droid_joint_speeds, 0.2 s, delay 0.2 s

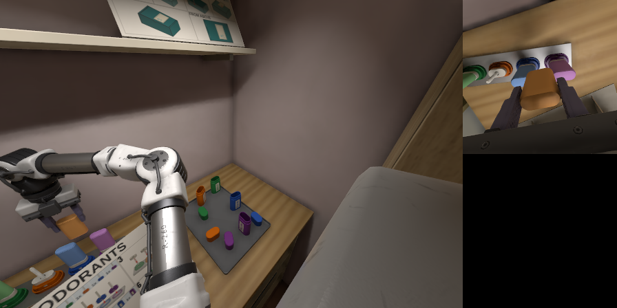R joints 30 110 -96 80 -69 88 51, 816 110 212, 0 0 -100, -5 -100 0, 50. Torso joints 685. Base. Head -42 31. Camera 237 -61 651, 64 -58 -51, -67 -74 0

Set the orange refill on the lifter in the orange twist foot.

[-0.53, -0.08, -0.11, -0.30, -0.03, -0.02, 0.35, 0.58, 0.000, 0.000, 0.000, 0.00, 0.00, 0.00]
